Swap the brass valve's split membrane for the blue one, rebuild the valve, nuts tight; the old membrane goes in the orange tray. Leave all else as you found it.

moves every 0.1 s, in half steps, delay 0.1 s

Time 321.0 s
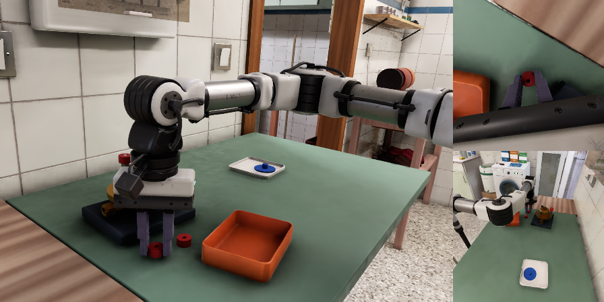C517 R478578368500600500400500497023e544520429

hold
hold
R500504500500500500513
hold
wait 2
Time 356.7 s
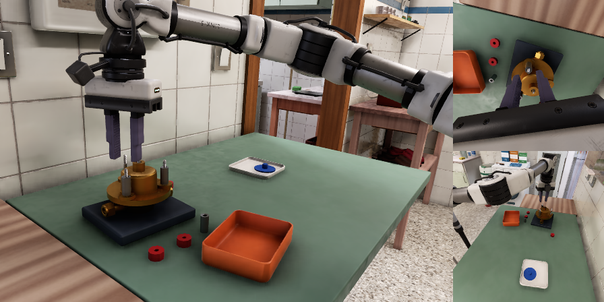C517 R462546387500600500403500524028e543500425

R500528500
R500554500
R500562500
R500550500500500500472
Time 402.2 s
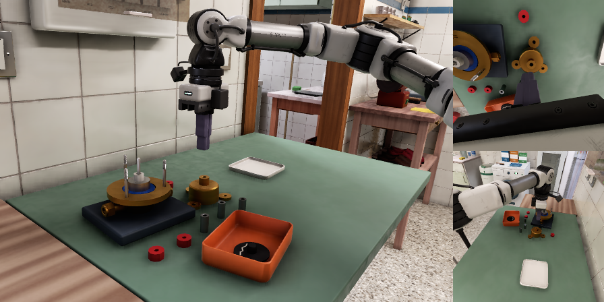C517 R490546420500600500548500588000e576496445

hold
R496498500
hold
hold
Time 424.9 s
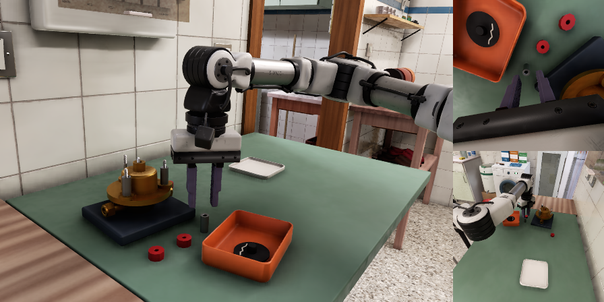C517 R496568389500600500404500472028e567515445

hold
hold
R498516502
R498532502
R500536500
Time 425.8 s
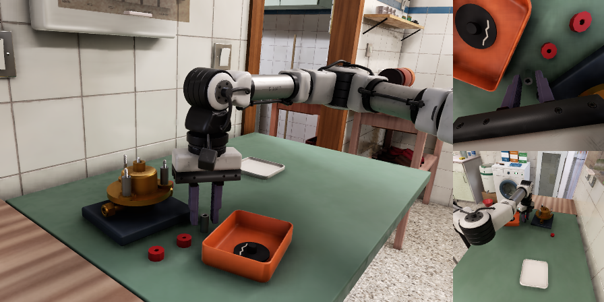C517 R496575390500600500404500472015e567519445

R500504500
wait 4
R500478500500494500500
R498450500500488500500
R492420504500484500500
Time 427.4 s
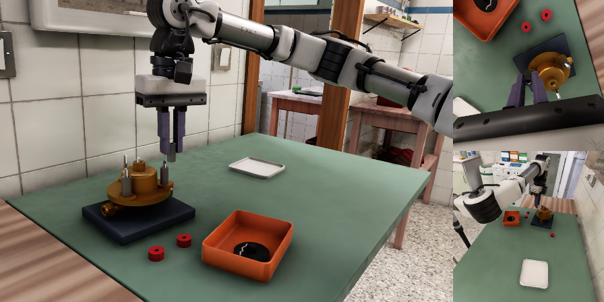C517 R476543399501600500418501442014e554501435

R407492541502478502500e441500450
R424512534500478502500
R446526525502480502500
R473524514502486500500
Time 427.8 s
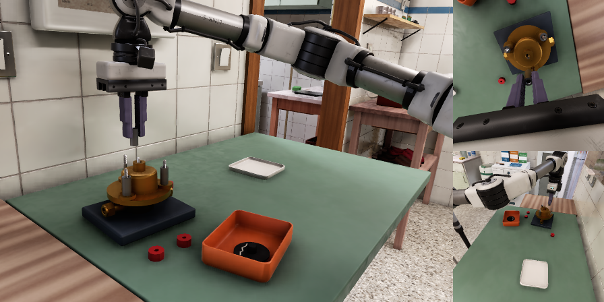C517 R459542406500600499428500430014e544502427

hold
R498502500
hold
hold
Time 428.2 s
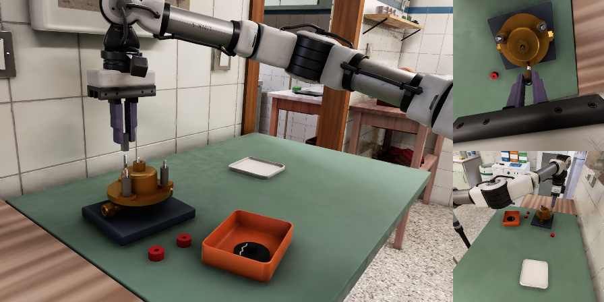C517 R457544407500600500431500427014e543503425

R500506500
R500510500
R500520500
R500526498
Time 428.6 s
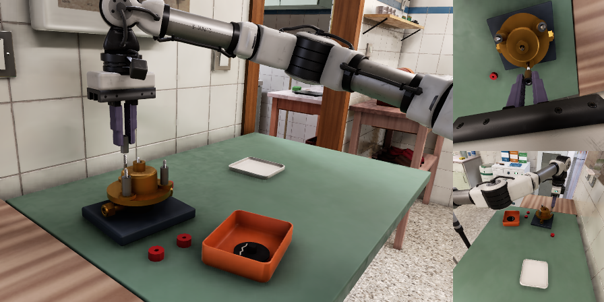C517 R457546407500600500431500427014e543504426

R500538498
R500544500
R500544500
R500534500
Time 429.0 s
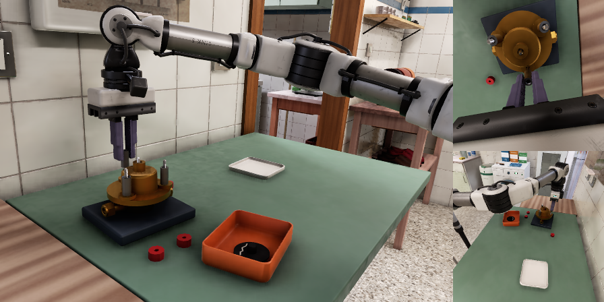C517 R457554407500600500431500427014e543508427

R500526500
R500520500
hold
hold
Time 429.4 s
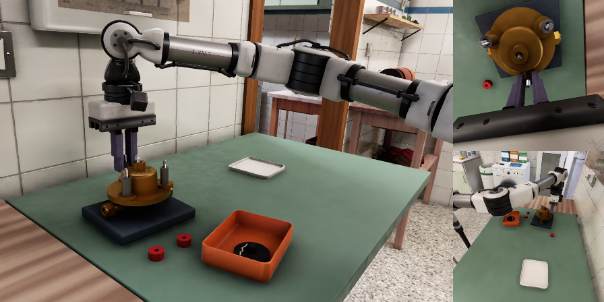C517 R457558407500600500431500427014e543510428

R500506500500500500514
hold
hold
hold
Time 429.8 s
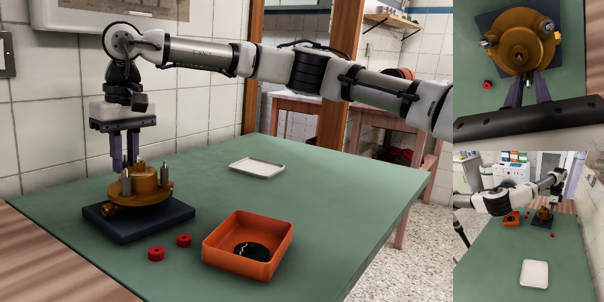C517 R457559407500600500431500427028e544510428

R500492500
R500458500500496500500
R502428504500492500508
R514436529500488500500
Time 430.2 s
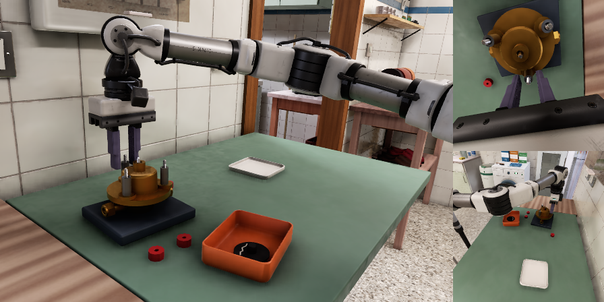C517 R457551407500600500433500426036e543506427

R529474558500486500500
R538514576498486500500
R539536578498484500500
R538550574500484500500
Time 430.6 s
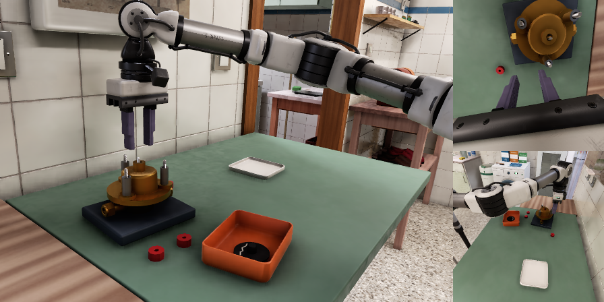C517 R463551420500600499441499419036e551507434

R536556572502484500500
R534564566500486500500
R531568560500486500500
R523566543500484500500
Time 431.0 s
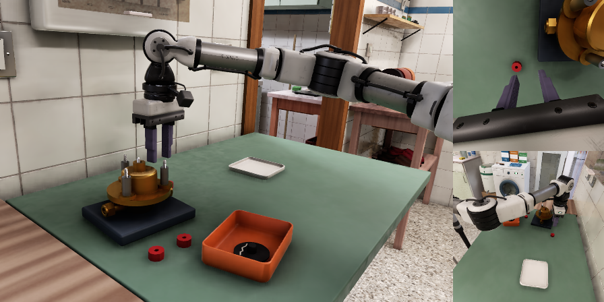C517 R470563434500600500450500414036e560513441

R514556527500484500500
R505534512
hold
hold
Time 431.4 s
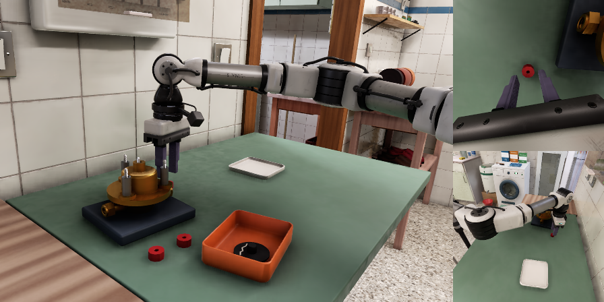C517 R472571437500600500456500410036e562517443

hold
R502516498500504500500
R502532498500508500500
R502538498
R500528500500504500464
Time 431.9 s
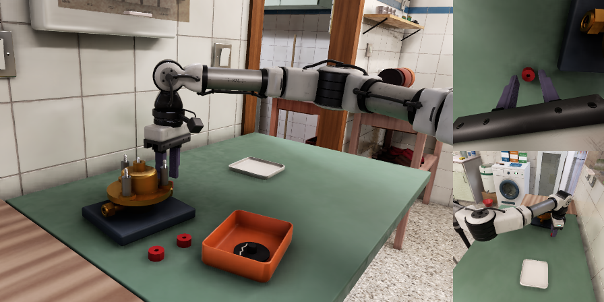C517 R472576437500600500453500412036e562519443

R500518500
R500510500
hold
hold
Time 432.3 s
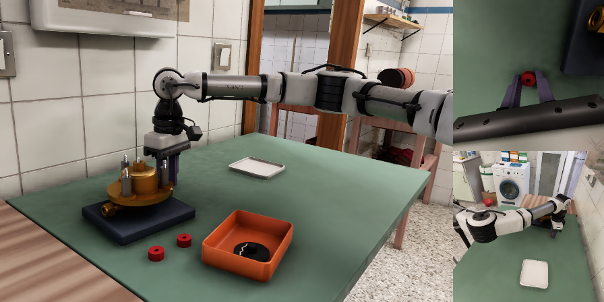C517 R472578437500600500452500412023e562521443

hold
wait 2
R500476500500494500500
R498450498500490500500
R491426483500486500500
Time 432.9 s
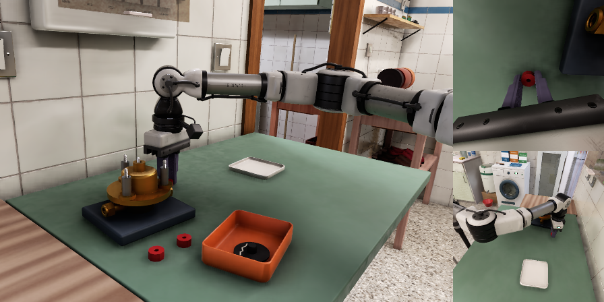C517 R472574437500600500455500411023e562518443

R482420465500484500500
R473422448500482500500
R468430438500480500500
R466436432500480500500
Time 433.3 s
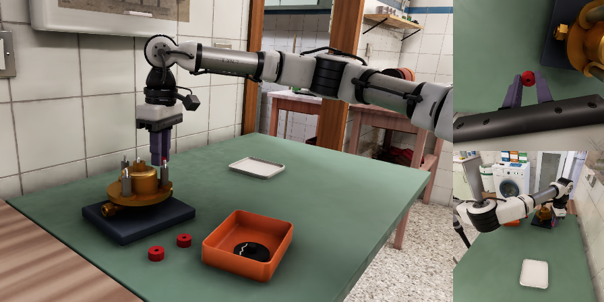C517 R467558428500600500466500406023e556511439

R466442430500480500500
R462446428500482500500
R462456426500482500500
R468476436502482500500
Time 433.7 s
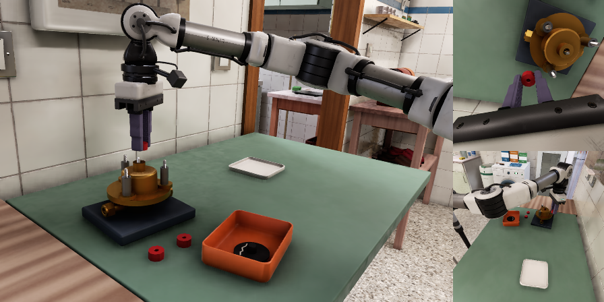C517 R460548413500600500479500402023e547505430

R477498453500482500500
R488506473500488500500
hold
hold
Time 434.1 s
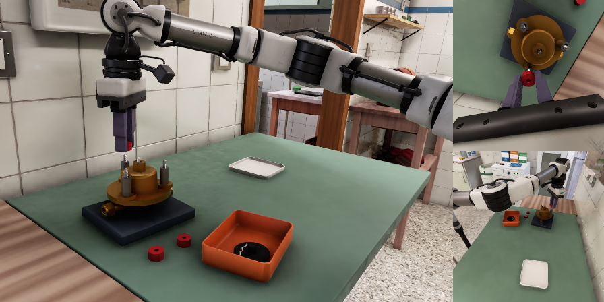C517 R457547406500600500488500401023e543505426

R500500502
hold
R498504500
R500510500
R500518500
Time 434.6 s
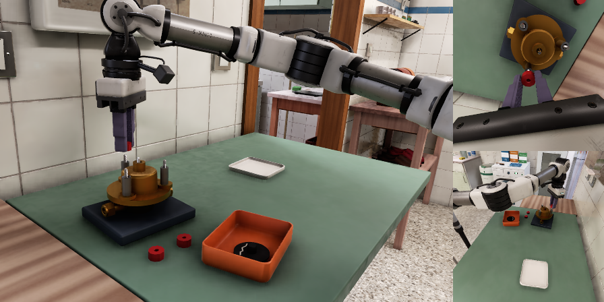C517 R457548406500600500488500401023e543505426

R500524502
R500524500
R500518500
R500512500
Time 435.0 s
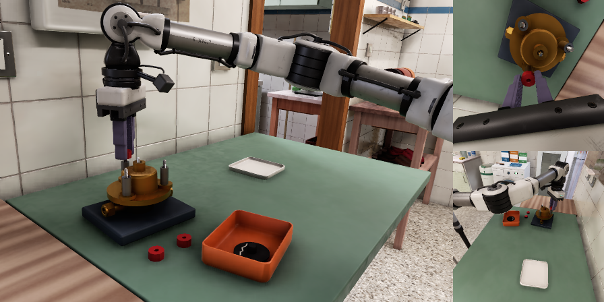C517 R457552407500600500488500401023e543507427

hold
hold
R500506500500538500500
R500506500500578500500
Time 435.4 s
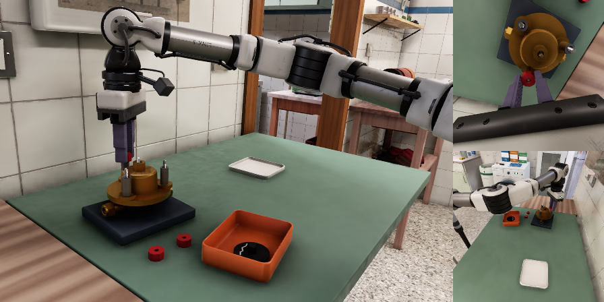C517 R457553406500600500487500401023e543507427

R500506500500606500500
R500506502500614500500
R500506502500620500500
R500506502500622500500
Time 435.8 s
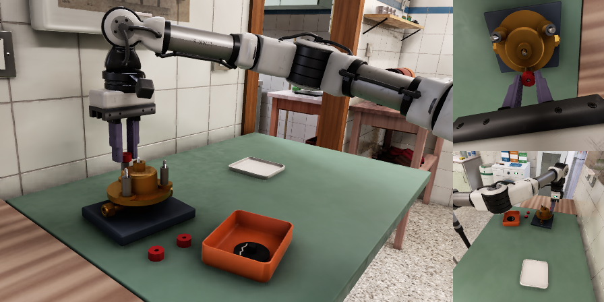C517 R457553407500600500425500434023e544506427

R500506500500622500500
R498506500500622500500
R498506500500622498500
R500506502500622500500
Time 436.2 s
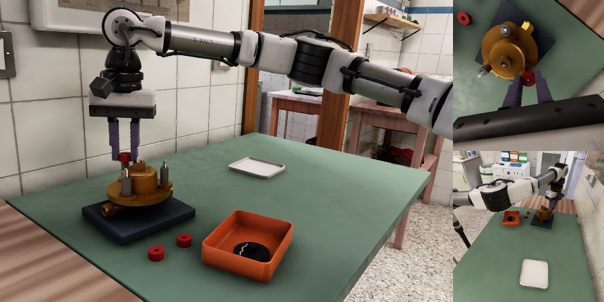C517 R457553406500600500401500512023e544504427

R500506502500622500500e502500502
R498506502500622500500
R498506502500622500500
R498506502500622500500
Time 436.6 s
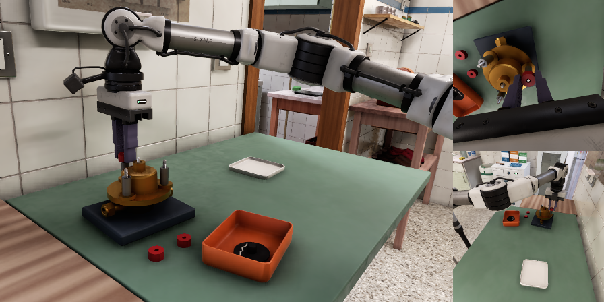C517 R457553406500600500442500582023e544503427

R498506502500622500500
R498506502500622500500
R498506502500622500500
R498506502500622500500
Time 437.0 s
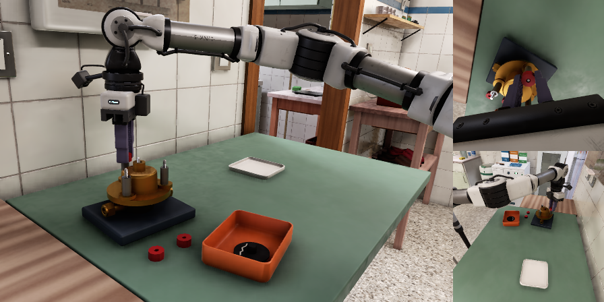C517 R457553406500600500522500598023e544501426

R498506502498622500500
R498506502498622500500
R498506502500622500500
R498506502500622500500
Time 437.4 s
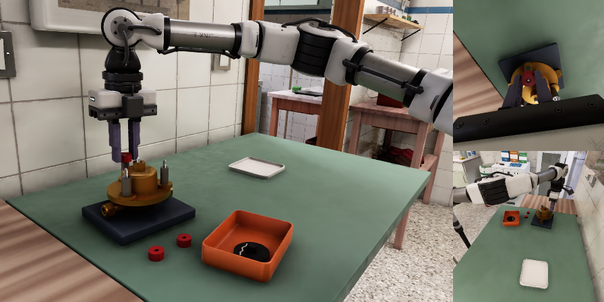C517 R457553406500600500587500550023e545498426

R498506502500622500500
R500506504500622500500
R500506504500622500500
R500506504500618500500
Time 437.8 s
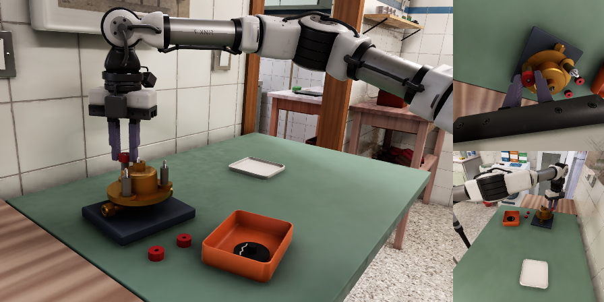C517 R457553406500600500595500469023e545495425

R500506504500594500500
R500506502500566500512
R500506504500534500500
R500506504500514500500
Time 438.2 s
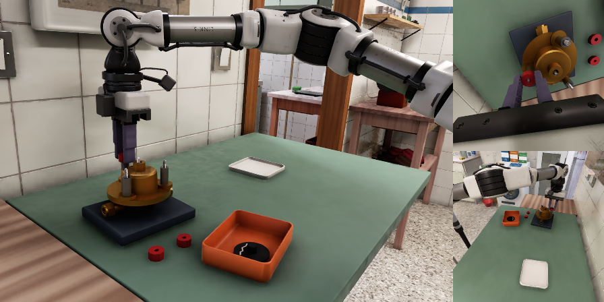C517 R457553406500600500562500422023e545493424

hold
hold
R500498498
R500498498500492500500
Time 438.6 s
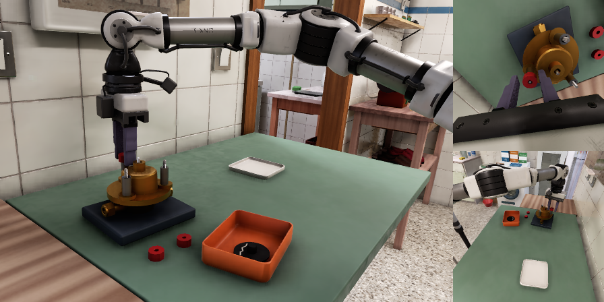C517 R457554407500600500560500420035e545493424

R500500500500454500500
R500500500500410500500
R500500500500386500500
R498500500500380500500
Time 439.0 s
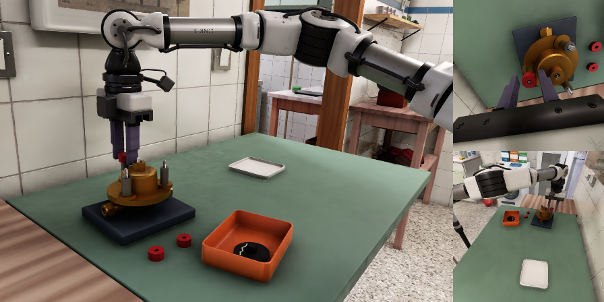C517 R457553407500600500587500450035e545495425

R500500500500380500500
R500500500500380500500
R500500498500380500500
R500498500500380500500
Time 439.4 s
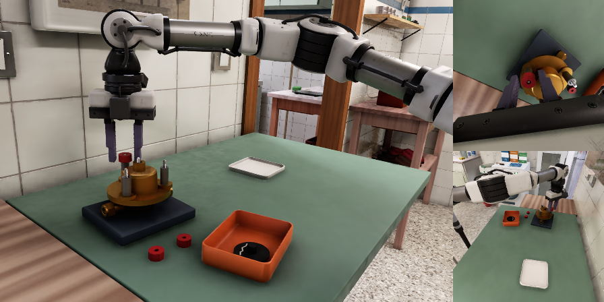C517 R457553407500600500595500530035e545498426

R500500498500380500500
R500500500500380502500
R500500500500378500500
R500500502500380500500
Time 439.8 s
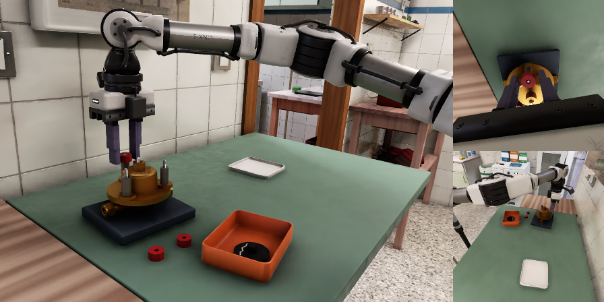C517 R457553406500600500541500591035e545501427

R500500500500380500500
R500500498500380500500
R500498500500380500500
R500498500500380500500
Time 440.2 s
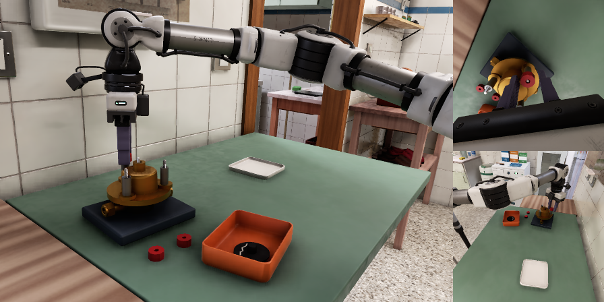C517 R457553407500600500460500592035e544503427

R500500500500380500500
R500502500500378500500
R498500498500378500500
R500498500500380500500
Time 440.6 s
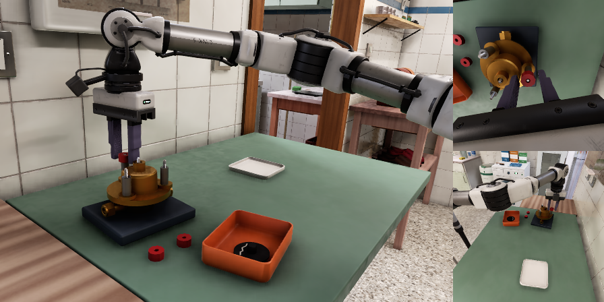C517 R457553407500600500405500532035e544505427

R500498500500380500500
R500500500498380500500
R500500500498380500500
R500500500500380500500
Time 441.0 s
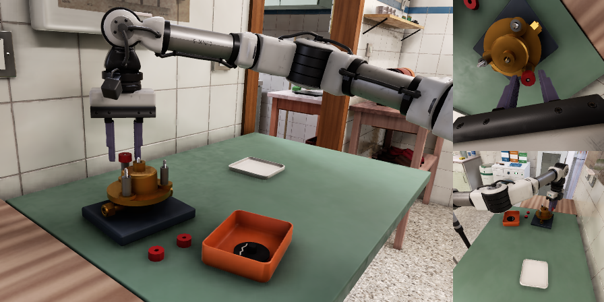C517 R457553407500600500413500451035e544507427

R500500500502380500500
R500500498500384500500
R500500500500404500500
R500500500500430500465
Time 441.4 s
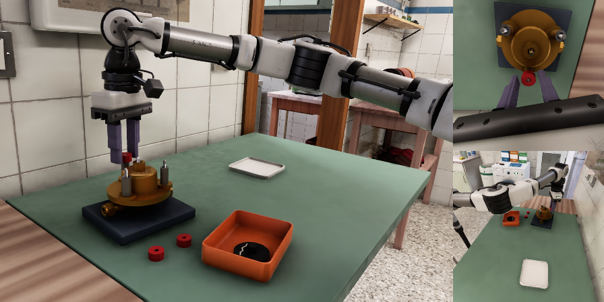C517 R457553407500600500475500403035e543508427

R500500500500458500500
R500500500500478500500
hold
hold
